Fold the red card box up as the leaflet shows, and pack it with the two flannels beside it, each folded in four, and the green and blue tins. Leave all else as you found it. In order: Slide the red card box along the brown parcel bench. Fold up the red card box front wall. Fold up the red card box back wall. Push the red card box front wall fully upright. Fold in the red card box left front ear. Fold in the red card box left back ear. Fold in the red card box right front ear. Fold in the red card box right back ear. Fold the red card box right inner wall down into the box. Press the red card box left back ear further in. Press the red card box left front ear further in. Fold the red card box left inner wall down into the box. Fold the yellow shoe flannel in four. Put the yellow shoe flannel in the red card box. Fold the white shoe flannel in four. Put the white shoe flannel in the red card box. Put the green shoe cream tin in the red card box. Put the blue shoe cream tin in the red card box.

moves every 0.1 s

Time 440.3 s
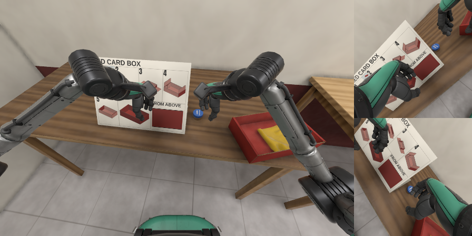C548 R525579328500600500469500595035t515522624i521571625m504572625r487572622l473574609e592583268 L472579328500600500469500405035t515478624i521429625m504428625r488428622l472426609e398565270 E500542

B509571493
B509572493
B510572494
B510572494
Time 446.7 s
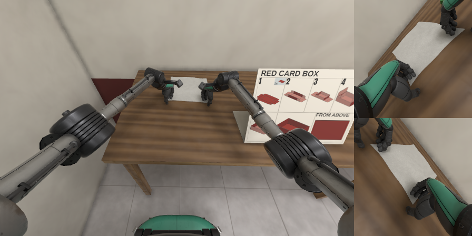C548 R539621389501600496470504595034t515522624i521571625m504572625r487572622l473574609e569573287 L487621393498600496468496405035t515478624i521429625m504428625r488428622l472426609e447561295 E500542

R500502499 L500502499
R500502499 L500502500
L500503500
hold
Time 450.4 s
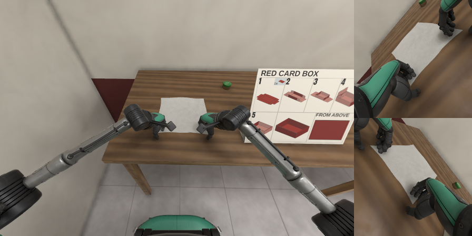C548 R531621336501600496466504594035t515522624i521571625m504572625r487572622l473574609e591591251 L479621337498600496472496404035t515478624i521429625m504428625r488428622l472426609e404582265 E500542

R499501490 L498502489
R499501493m500499500 L499502493499500500500
Li499501500
hold
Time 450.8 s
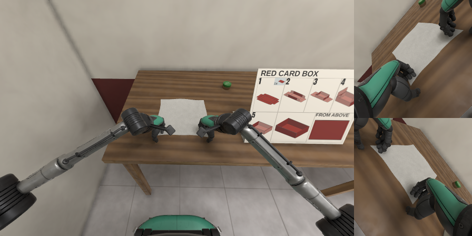C548 R530621333501600496466504594034t515522624i521571625m504571625r487572622l473574609e592591249 L479621334499600497473496404035t515478624i521429626m504428625r488428622l472426609e403582263 E500542

hold
R500495502i500500501 L500496501
R500490503 L500490503
R499488506501501500500 L501488507500499500500
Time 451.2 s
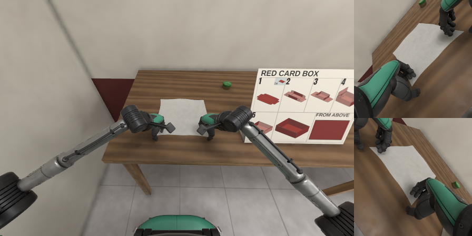C548 R531618334501600496466504594034t515522624i521572626m504571625r487572622l473574609e592591250 L479618334499600496473496404034t515478624i521429626m504428625r488428622l472426609e403582263 E500542

R500490509501503500500 L501490510501499500500
R501493514501505500500i500500499 L501493514501499500500
R501494519502505500500 L501494519502498499500
R501496522502506500500m500501500 L501495523502497499500
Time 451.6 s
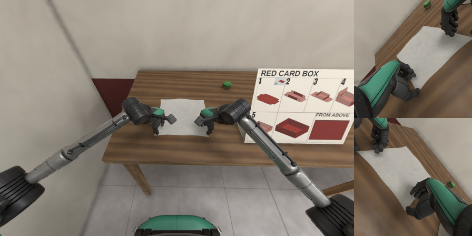C548 R531615341501600498472502596034t515522624i521571625m504571625r487572622l473574609e589591254 L479615341500600498475498403034t515478624i521429626m504428625r488428622l472426609e406581267 E500542

R501496525502506500500 L501497525502498500500
R501497525502505500500 L501498526502498500500
R501499525502504500500 L501499526
R501501525501503500500 L501500526
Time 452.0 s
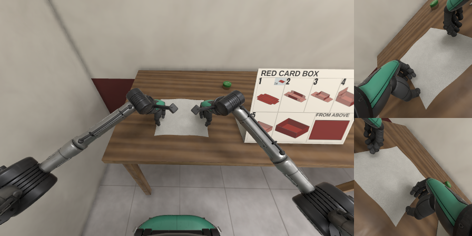C548 R531615352501600500480501598035t515522624i521571625m504572625r487572622l473574609e584590261 L479615353500600499478499403034t515478624i521429626m504428625r488428622l472426609e411581272 E500542

R501502525 L500502525
R501503523 L501503524
R501503520 L501503522
R501504516 L500504517
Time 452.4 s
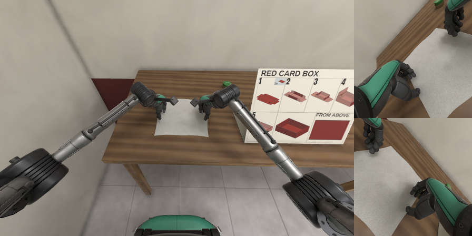C548 R531616361501600499480501598035t515522624i521571625m504572625r487572622l473574609e580588267 L480616363500600499478499403034t515478624i521429626m504428625r488428622l472426609e416579277 E500542

R501505512 L500505512
R500509508 L500509508
R500511505 L500511505
R500508502 L500508502
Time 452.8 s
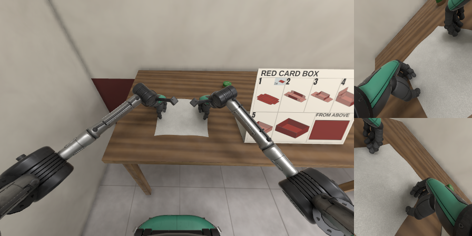C548 R532620365500600500480501598035t515522624i521571625m504572625r487572622l473574609e578588269 L480620366500600500478500403034t515478624i521429626m504428625r488428622l472426609e419579278 E500542

hold
R500499500
L500500500
hold
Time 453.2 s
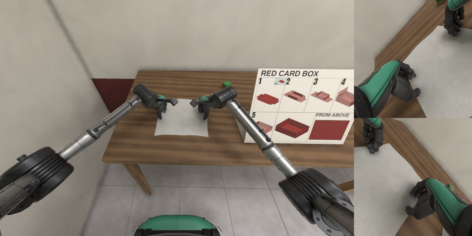C548 R532620365500600500480500598035t515522624i521571625m504572625r487572622l473574609e578588269 L480620366500600500478500403034t515478624i521429626m504428625r488428622l472426609e419579278 E500542

R500500500 L500500500
R500501500 L500501500
R500503499 L500503499
R500504499 L500504499
R500504500 L500504500
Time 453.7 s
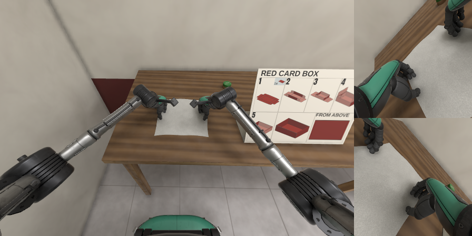C548 R532621365500600500480500598035t515522624i521571625m504572625r487572622l473574609e578588268 L480621366500600500478500403034t515478624i521429626m504428625r488428622l472426609e419580278 E500542

R500504500 L500505500i500499500
R500505500t501500500
Li501499500
hold
L500505500i501499500
hold
L500505499
hold
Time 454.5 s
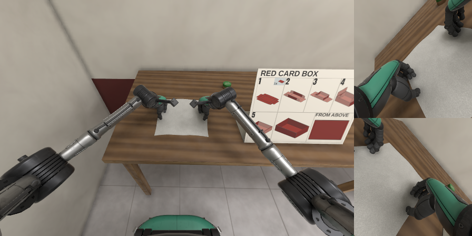C548 R532621365500600500480500598035t514522624i521571625m504572625r487572622l473574609e578588269 L480621367500600501478501402034t515477624i521429625m504428625r488428622l472426609e419580278 E500542

Li500499500m500501501
Rt502500501i500500501
Lt501501500i500499500
hold
R501505500499500500500
hold
R500504500498500500500t502500500 Li500499501
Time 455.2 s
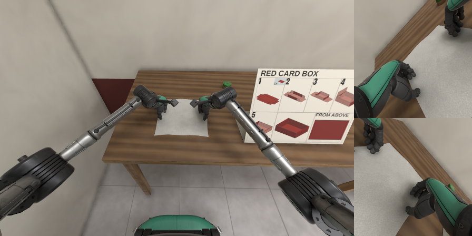C548 R532621365500600499480501598034t515522625i521571626m504572625r487572622l473574609e578588269 L480621367500600501478501403034t515478624i521429625m504429625r488428622l472426609e419580278 E500542

hold
R500505500 Lm500499501
Rt499500499i500500499
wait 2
Rt499500500 L499506500499500500500m501499500
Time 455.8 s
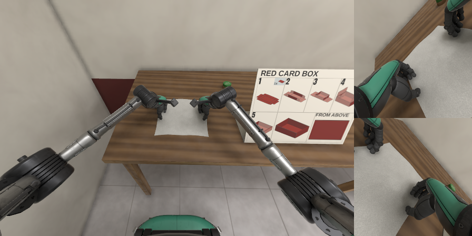C548 R531621365500600499480501598034t516522624i521571625m504572625r487572622l473574609e578588269 L480621367500600501478501403034t515478624i521429626m504429625r488428622l472426609e419580278 E500542

Rt499503500r500496500l500495500 Lt499500500
Rt500508499i500497500m500498500r500495500 Li500498500
Rt501513497i500494499m500497499
Rt501510498m500497500r500498500l500498500
